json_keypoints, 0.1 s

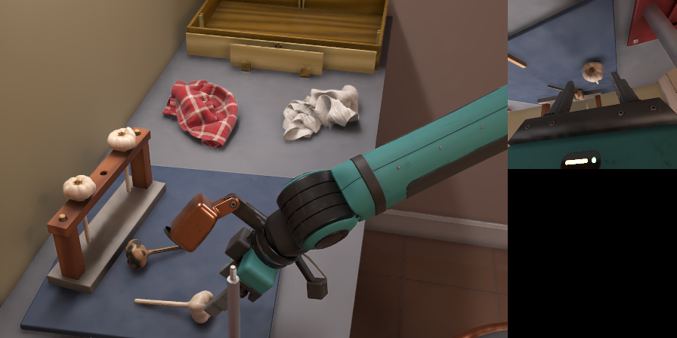R 509 417 79, 56 19 -81, -32 95 0, 67. Camera 75 994 822, 44 -68 -59, -83 -55 0
{"arm": {"points": [441.6, 394.4, 175.4, 522.9, 376.1, 78.8, 495.0, 458.2, 78.7]}}

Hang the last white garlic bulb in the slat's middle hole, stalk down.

{"arm": {"points": [443.7, 394.8, 174.4, 523.1, 376.4, 76.2, 495.0, 458.4, 76.3]}}
